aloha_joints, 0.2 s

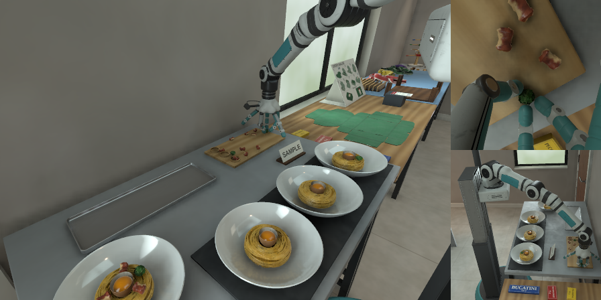R joints 35 97 31 0 51 65, 623 -395 23, 0 0 -100, -18 -98 0, 21, tips 0 -19 147, 113 -37 129, 11 15 147, -11 15 147, -112 -36 129. Torso joints 969. Base. Camera 201 557 456, 51 -73 -46, -83 -56 -3
[0.612, 1.696, 0.547, 0.000, 0.898, 1.136, 0.14, 0.000, -0.019, 0.147, 0.113, -0.037, 0.129, 0.011, 0.015, 0.147, -0.011, 0.015, 0.147, -0.112, -0.036, 0.129, 0.969, 0.000, 0.000, 0.000]

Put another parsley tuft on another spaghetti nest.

[0.612, 1.696, 0.547, 0.000, 0.898, 1.136, 0.01, 0.000, -0.013, 0.147, 0.112, -0.036, 0.130, 0.008, 0.011, 0.147, -0.008, 0.010, 0.147, -0.112, -0.036, 0.130, 0.969, 0.000, 0.000, 0.000]
